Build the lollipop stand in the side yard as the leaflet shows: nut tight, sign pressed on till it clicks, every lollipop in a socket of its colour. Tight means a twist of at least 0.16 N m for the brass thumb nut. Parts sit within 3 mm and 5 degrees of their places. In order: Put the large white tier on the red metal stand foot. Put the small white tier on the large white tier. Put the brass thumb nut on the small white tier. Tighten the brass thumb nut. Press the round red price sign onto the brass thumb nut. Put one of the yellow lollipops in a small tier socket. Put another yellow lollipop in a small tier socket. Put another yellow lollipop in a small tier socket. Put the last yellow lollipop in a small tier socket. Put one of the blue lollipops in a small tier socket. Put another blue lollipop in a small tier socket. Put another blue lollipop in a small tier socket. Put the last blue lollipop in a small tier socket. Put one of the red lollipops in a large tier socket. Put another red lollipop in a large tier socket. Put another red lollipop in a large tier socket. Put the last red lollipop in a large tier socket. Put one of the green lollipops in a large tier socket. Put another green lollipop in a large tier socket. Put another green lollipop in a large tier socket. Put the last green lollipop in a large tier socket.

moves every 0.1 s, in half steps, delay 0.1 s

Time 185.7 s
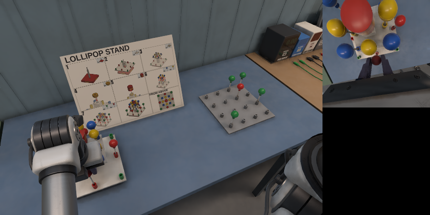C546 R446630313492598519594501534027e487588222

R500504500
R500510500
R500518500
R500524500501500502500
R500524500
R500520500
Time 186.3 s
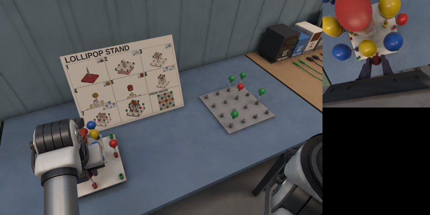C546 R446633313492598519594501534027e487590221

R500510500
R500504500
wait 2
R500500500500500500515
R500500500500500500508
hold
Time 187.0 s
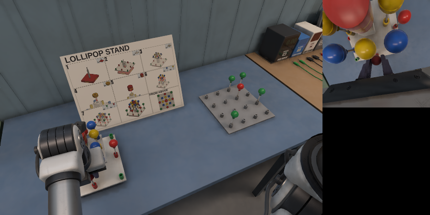C546 R446636313491598519594502534027e487591221

hold
hold
hold
hold
hold
R500474500
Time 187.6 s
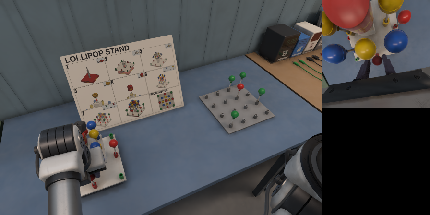C546 R446636313491598519594502534035e487591221

R501444502
R508420507500498500500
R514412512
R527416522497498500500
R540428530497496500500
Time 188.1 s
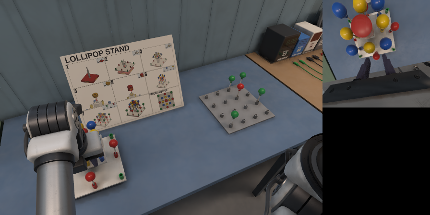C546 R448622314491598519594502535035e486583222

R556444540496494498500
R566456548496492498500
R579468558495488496500e476464548
R591482567494486495503
R600496572494482495500
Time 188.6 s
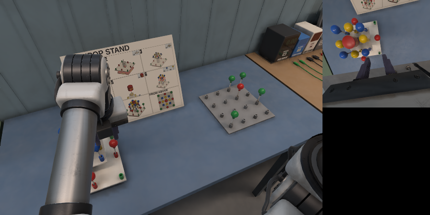C546 R464608326492599514591502542035e482572231

R604506574491480494500
R607514574490476493500
R607520574490476493500
R607524574491474492500
R607524574490474490504
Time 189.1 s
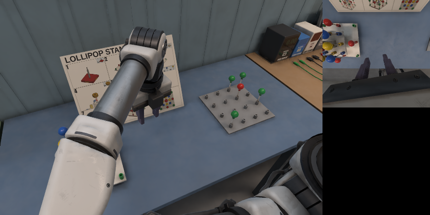C546 R491611346495600504581502558038e475561254

R606522573490472490500
R607522574490472490500
R607524574492472489500
R607524574492472489500
R607524574493472488500
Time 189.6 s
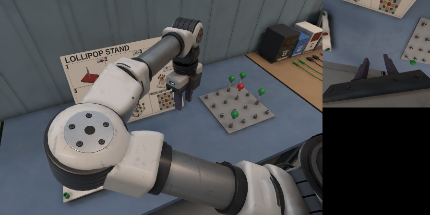C546 R515616363503600495567501575042e474555285

R607524574493472488503e527514615
R607524574494474489500e532520611
R608526576496474488500
R608524576496476488500
R607526577497478490500
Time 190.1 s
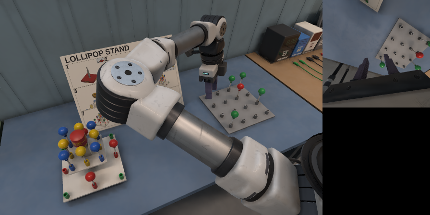C546 R544623384516598491545501589045e482558315

R607526577497480490500
R605526576498480491500
R603526575500484493500
R597526572500486493500
R578524559
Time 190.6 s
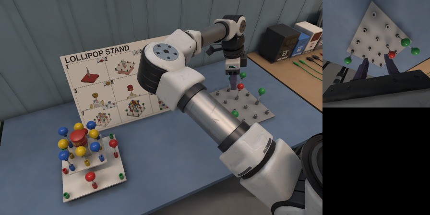C546 R571629404525596490530502595045e497564339

R553520540500494497500
R527510522
hold
hold
hold
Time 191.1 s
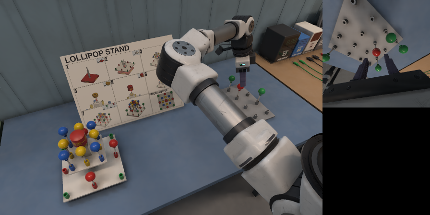C546 R581633412527596491526502596045e507567349

hold
R500518500502500499497
R500536500502500499495
R500544500
R500538500
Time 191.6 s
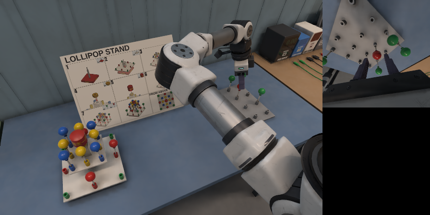C546 R580636411528596492526501597045e507569349

R500524500
hold
hold
R500500500500500500483
hold
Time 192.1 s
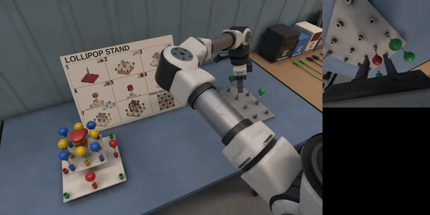C546 R580641412528596492526501597033e507572349

hold
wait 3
R500478500
R496460498
R479454489
R453464475500498500500
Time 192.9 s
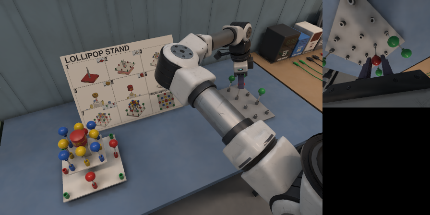C546 R580636411528596492526501597026e506570349

R423466461500496500500
R400464448500494500500e425480424
R388460442498492501500e422478411
R387460440498490501500e427478404
R387460440498488501500
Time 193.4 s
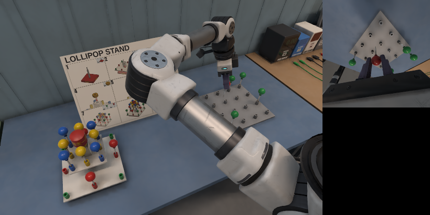C546 R558627399528596494521500598026e492564333

R386462439498488501500
R384464440498488501500
R384462440498486501500
R384462440498484501500
R385464442498484501500e472492398
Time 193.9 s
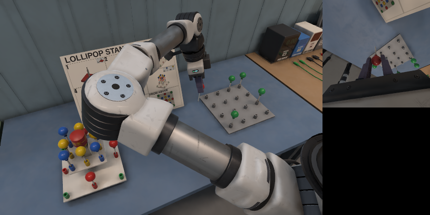C546 R529617383527596497510500600026e478558306

R385464442500484500500
R385464442500484500500
R384462440498484501500
R384464440498484501500
R385464442498484501500
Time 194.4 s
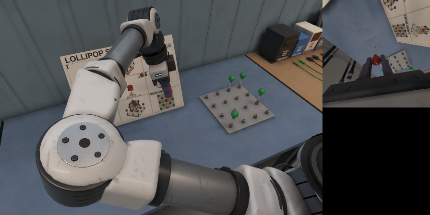C546 R503609370527596501497500600026e474556281

R385464442500482503500
R385464442500482503500e505498441
R384464440500484503500
R384464440498486501500
R386464439498486501500
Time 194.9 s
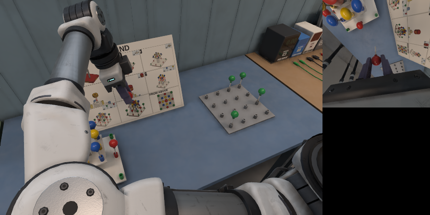C546 R474599354525597505482500598026e475555264

R387464440498486501500
R387464440500486503500
R389468444500488503500
R393478446498490501500
R402496451498492501500
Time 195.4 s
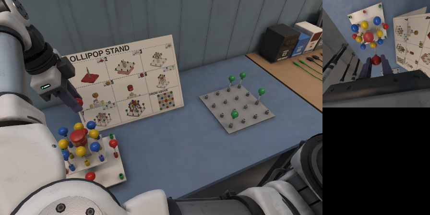C546 R443590337524597508470500595026e476553259

R413518455498494501500
R425544461500496503500
R439568469
R455592477498498501500
R468608484
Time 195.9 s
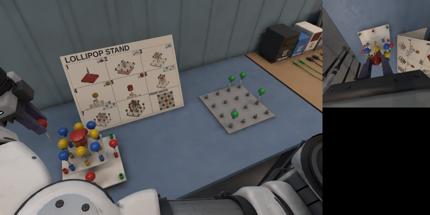C546 R425597327524597509466500594026e474558261

R481620492
R493622498
R500602500
R502574499
R500538500
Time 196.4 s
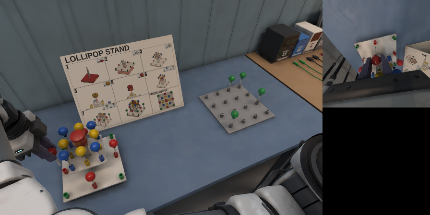C546 R420625325523597508465501594026e471572258

R500514500
hold
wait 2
R501506502
R501512502
R503520500
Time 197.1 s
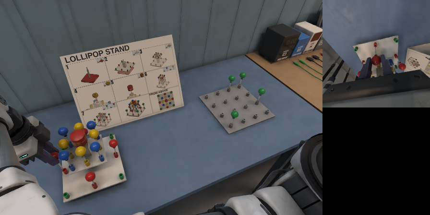C546 R421630325523597508465500594026e471574257

R500524500
R500526500
R500522500
hold
hold
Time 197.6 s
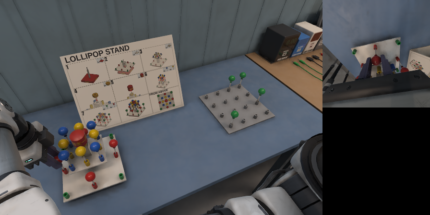C546 R421636325523597508465500594026e471577257

hold
R500500500499500498515
R500500500499500498509
hold
hold
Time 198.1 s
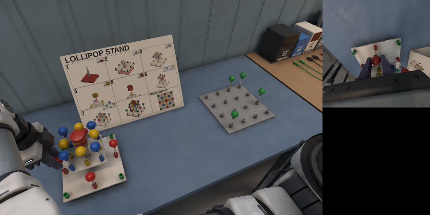C546 R421637325524597508465501594026e471577258

hold
hold
hold
hold
R500472500
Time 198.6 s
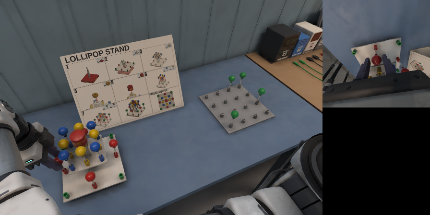C546 R421637325524597508465501594035e471577258

R501440502
R508408504
R519398505
R533398510
R544410515500502500500
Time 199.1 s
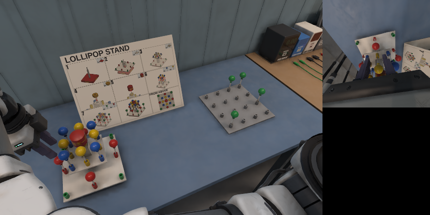C546 R423618326524597508465501594035e472569258

R557428519500504500500
R570442522502504499500
R583460527500506500500e513480478
R596474530500508500500
R608492533500510500500
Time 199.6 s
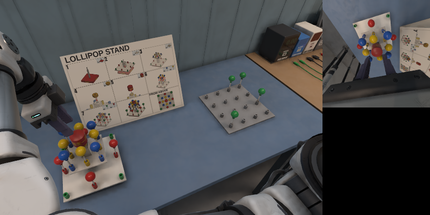C546 R438603331523597507468500595035e475559254

R616506537500510500503
R623520540500512500500
R626528540500514500505
R626532540500514500500
R626534540500514500500
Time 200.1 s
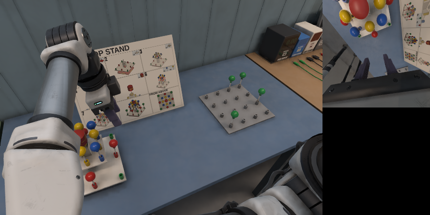C546 R470606341522597504479501598040e477557252

R626534540500516500500
R627534542501516502503
R627534542501516502500e488502557
R626534540501516502500
R626534540500516500500
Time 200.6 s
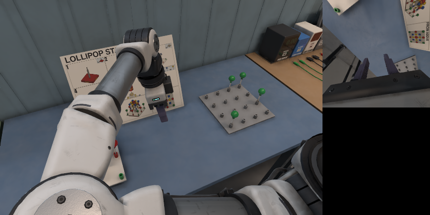C546 R502614352520598501492501600043e475555261

R626534540500514500500e486526594
R626534540501514502500e489532604
R626536540501512502500e502518612
R626534540501512502500
R627534539500512500500
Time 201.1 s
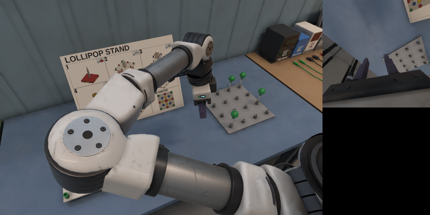C546 R534623362519598498504501600043e473559286

R625536538500510500500
R616536537502506499500
R593530530502504499500
R566524520
R534514512
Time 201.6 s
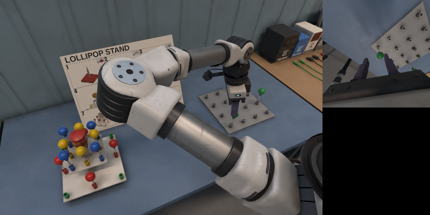C546 R560631371518598497511501599043e482558315

hold
hold
hold
R500500500501502502500
R500504500
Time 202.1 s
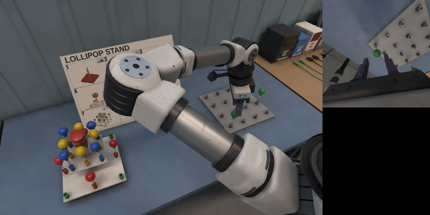C546 R564633372519598497511501599043e484558320

R500518500e496514505
R500534500500500500497
R500542500
R500538500
R500524500
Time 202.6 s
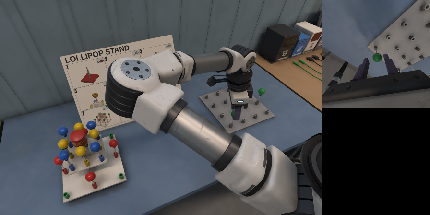C546 R564639372518598497512501599043e484561321

hold
hold
R500500500500500500483
hold
hold
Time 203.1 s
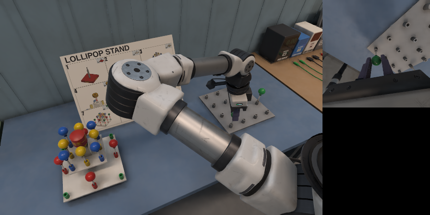C546 R564641372518598497512501599027e484563322

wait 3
R500478500
R498460497
R479456483500498500500
R455464467500494500500
R426466449500488500500
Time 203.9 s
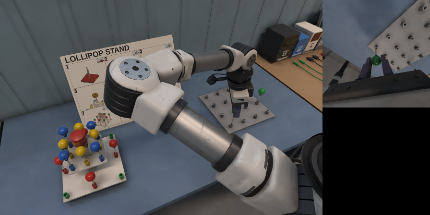C546 R563635371518598498511500599027e483560319

R403466435500482500500e455486368
R393466428500476500500e459490347
R388466429498474501500e470494342
R387466430498470501500e487494341
R385466432498466501500e501498343
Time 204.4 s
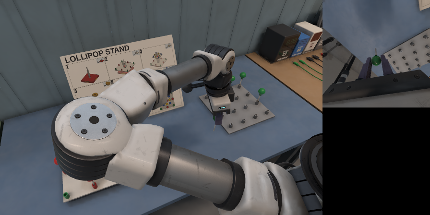C546 R540627355518598502495499600027e474556285

R382466434498464501500e513500349
R382466437498462501500e525502361
R381468440498460501500e533502375
R380468441498458501500e539500390
R376468443500458503500e541500406
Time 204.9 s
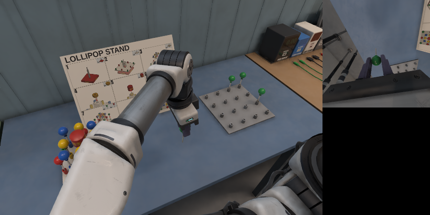C546 R511618338516599507463500593027e478556248

R375470444500458503500e539500423
R374472447500460503500e536498438
R374476447498460501500e529496453
R371480450498460501500e521498469
R371484452500462503500e514500479
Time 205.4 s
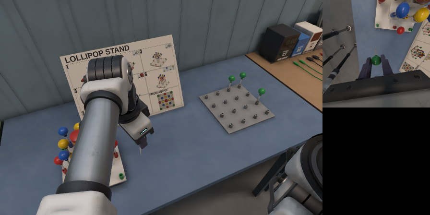C546 R480611324512599511433499574027e488557229

R370492455498466504500e506504491
R373500458498468504500
R381512462498474501500
R390522468500478503500
R404536473500484503500
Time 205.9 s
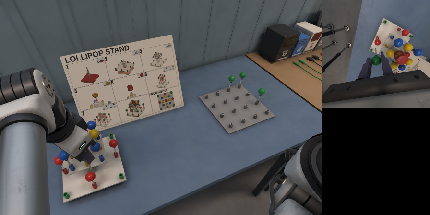C546 R448609312507599513414499551027e489558227

R417548477500488503500
R436562486498492501500
R453570491
R471570495498498501500
R486562498501498502500
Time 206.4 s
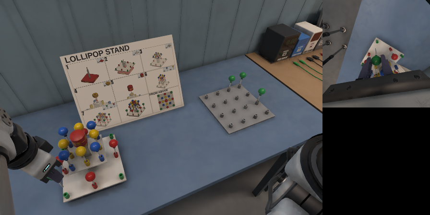C546 R430622306506599513409499543027e484565230

R494538499
hold
hold
R501500502
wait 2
R501502502499500498500
